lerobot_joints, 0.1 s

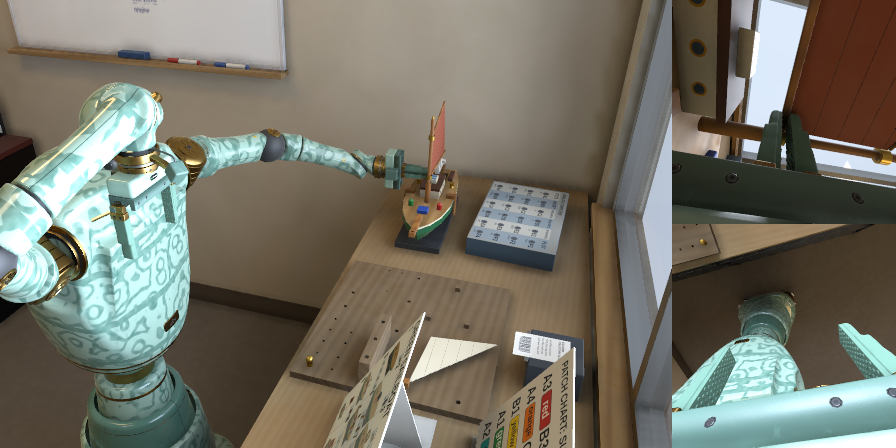R joints 148 47 -86 112 -97 144 -160, 302 -200 1278, 0 0 -100, 0 -100 0, 110. L joints 64 74 -78 44 28 44 -49, 591 702 1023, 100 0 0, 0 -2 100, 7. Torso joints 305. Base. Camera 884 -927 1800, -29 82 -50, 94 33 -1
{"right_j1.pos": 148.4, "right_j2.pos": 46.8, "right_j3.pos": -86.4, "right_j4.pos": 112.4, "right_j5.pos": -97.1, "right_j6.pos": 143.6, "right_j7.pos": -160.3, "right_grip.pos": 100, "left_j1.pos": 63.7, "left_j2.pos": 73.8, "left_j3.pos": -77.8, "left_j4.pos": 44.3, "left_j5.pos": 27.9, "left_j6.pos": 44.1, "left_j7.pos": -48.9, "left_grip.pos": 6, "t1.pos": 304.5, "forward.pos": 0.0, "left.pos": 0.0, "turn_left.pos": 0.0}

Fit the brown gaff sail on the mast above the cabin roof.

{"right_j1.pos": 148.4, "right_j2.pos": 46.7, "right_j3.pos": -86.4, "right_j4.pos": 112.3, "right_j5.pos": -97.1, "right_j6.pos": 143.6, "right_j7.pos": -160.3, "right_grip.pos": 100, "left_j1.pos": 64.4, "left_j2.pos": 75.0, "left_j3.pos": -77.7, "left_j4.pos": 46.6, "left_j5.pos": 28.2, "left_j6.pos": 41.1, "left_j7.pos": -47.8, "left_grip.pos": 0, "t1.pos": 304.5, "forward.pos": 0.0, "left.pos": -0.1, "turn_left.pos": 0.0}
